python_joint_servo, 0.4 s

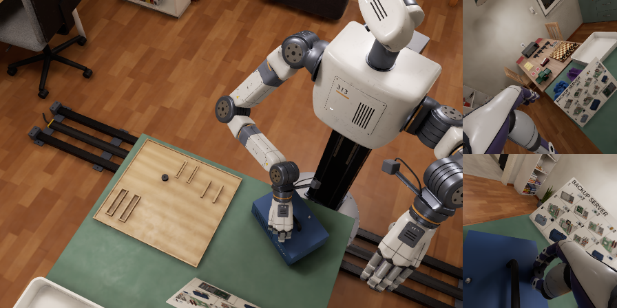R joints 25 27 -64 117 13 -68 36, 412 8 113, 4 3 -100, 80 60 5, 16, tips 15 32 124, 24 63 125, 6 65 126, -10 40 59, -21 40 54. L joints 109 54 -66 104 82 -101 47, 522 259 603, 0 0 -100, -100 0 0, 96, tips 15 12 123, 21 -106 124, 4 -106 125, -13 -107 122, -28 -104 102. Torso joints 783. Base. Camera 954 171 1487, -42 -30 -86, -62 79 3
right.servo_j([0.445, 0.480, -1.125, 2.040, 0.227, -1.187, 0.624])
right.gripper.move(0.016)
right.move_thumb(0.015, 0.032, 0.124)
right.move_index(0.024, 0.063, 0.125)
right.move_middle(0.006, 0.065, 0.126)
right.move_ring(-0.010, 0.040, 0.059)
right.move_little(-0.021, 0.040, 0.054)
left.servo_j([1.900, 0.942, -1.148, 1.809, 1.428, -1.771, 0.815])
left.gripper.move(0.096)
left.move_thumb(0.015, 0.012, 0.123)
left.move_index(0.021, -0.106, 0.124)
left.move_middle(0.004, -0.106, 0.125)
left.move_ring(-0.013, -0.107, 0.122)
left.move_little(-0.028, -0.104, 0.102)
torso.move(0.783)
base.move(0.000, 0.000, 0.000)

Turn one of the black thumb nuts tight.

right.servo_j([0.280, 0.223, -1.068, 1.992, -0.277, -1.623, 1.097])
right.gripper.move(0.001)
right.move_thumb(0.017, 0.050, 0.118)
right.move_index(0.022, 0.054, 0.122)
right.move_middle(0.005, 0.052, 0.121)
right.move_ring(-0.010, 0.041, 0.057)
right.move_little(-0.021, 0.041, 0.052)
left.servo_j([1.902, 0.937, -1.149, 1.811, 1.426, -1.774, 0.820])
